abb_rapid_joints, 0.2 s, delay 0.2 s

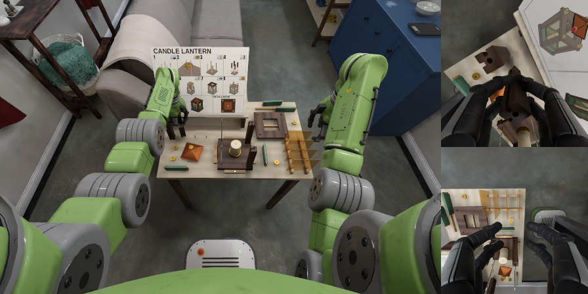R joints 20 -10 90 32 120 148 -81, 495 -347 1106, 0 0 -100, -100 -1 0, 40, tips 19 -28 147, 18 28 147, -18 28 147, -18 -28 147. L joints -1 44 20 19 150 99 -60, 665 191 938, 0 0 -100, 86 -51 0, 0, tips 20 7 146, 18 -8 146, -18 -6 146, -18 8 146. Torso joints 846. Base. Camera 102 -1 1676, 50 0 -87, 0 -100 0
T_ROB_R: MoveAbsJ [19.9,-10.0,90.5,32.4,119.5,148.4,-81.0], vmax, fine, tool0;
T_ROB_R: g_MoveTo 40.1;
T_ROB_R: Set_thumb [18.6,-28.3,146.8];
T_ROB_R: Set_index [18.4,27.8,146.6];
T_ROB_R: Set_middle [-18.4,27.9,146.5];
T_ROB_R: Set_ring [-18.4,-27.8,146.5];
T_ROB_L: MoveAbsJ [-0.7,43.7,19.7,19.2,149.7,98.6,-59.9], vmax, fine, tool0;
T_ROB_L: g_MoveTo 0.0;
T_ROB_L: Set_thumb [19.6,6.7,145.9];
T_ROB_L: Set_index [18.4,-7.7,145.7];
T_ROB_L: Set_middle [-18.4,-5.7,146.0];
T_ROB_L: Set_ring [-18.4,8.2,145.9];
Set_torso [846.2];
Set_base [0.0,0.0,0.0];

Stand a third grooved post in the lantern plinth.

T_ROB_R: MoveAbsJ [19.8,-9.9,90.4,32.4,119.5,148.3,-81.0], vmax, fine, tool0;
T_ROB_R: g_MoveTo 40.0;
T_ROB_R: Set_index [18.4,27.6,146.7];
T_ROB_R: Set_middle [-18.4,27.6,146.9];
T_ROB_R: Set_ring [-18.4,-27.6,146.9];
T_ROB_L: MoveAbsJ [-0.7,42.0,23.6,19.4,148.0,102.2,-61.6], vmax, fine, tool0;
T_ROB_L: Set_thumb [18.8,-5.7,139.7];
T_ROB_L: Set_index [18.4,10.3,136.6];
T_ROB_L: Set_middle [-18.4,12.4,136.4];
T_ROB_L: Set_ring [-18.4,-10.3,136.6];
Set_base [0.1,-0.1,0.0];
